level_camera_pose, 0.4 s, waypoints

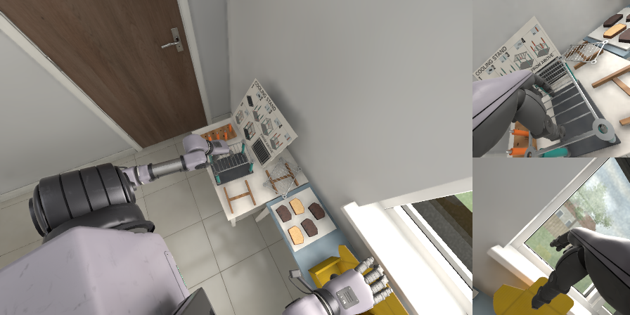R 339 594 -84, 65 74 16, 66 -65 37, 96, tips 15 -12 123, 26 105 124, 5 106 125, -16 106 122, -40 102 103. L -65 788 370, 1 100 0, -89 1 -45, 44, tips 14 -6 124, 24 -85 125, 5 -45 63, -12 -43 56, -28 -40 51. Base. Head 55 65. Camera 1722, 0 90 43, 100 0 0
R585648229565574516566435537096t500500500i500500500m500500500r500500500l500500500 L484697342501600500411501455044t500500500i500500500m500500500r500500500l500500500 B500500500 E500500

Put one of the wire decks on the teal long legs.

L484699343501600500411501455029t503478499i498522498l500501501 E499500
